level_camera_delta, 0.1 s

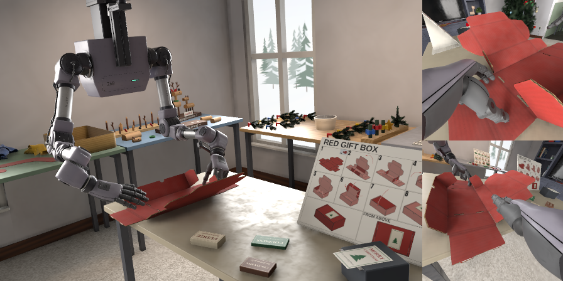R -377 547 1391, 15 92 38, 99 -13 -8, 29, tips 56 104 74, 30 143 97, 5 153 102, -20 145 97, -44 123 85. L -57 587 1648, -41 88 -24, -39 7 92, 81, tips 18 4 124, 25 -92 126, 5 -94 125, -12 -41 60, -27 -39 55. Base. Camera 1366, -2 23 97, 100 9 0

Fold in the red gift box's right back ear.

R505492490509516503501t500500500i500500500m500500500r500500500l500500500 L497509503500500500485t497494501i500500500m500501501r500500501l500500501 B500500500
